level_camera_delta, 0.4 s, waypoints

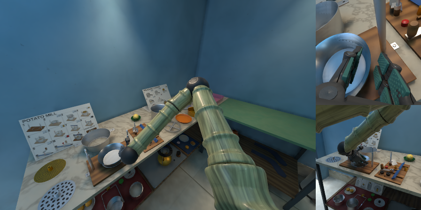R -225 603 507, -37 66 66, 90 42 9, 36. Camera 674, 0 45 90, 100 0 0

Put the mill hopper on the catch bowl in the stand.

R520410490500500501500
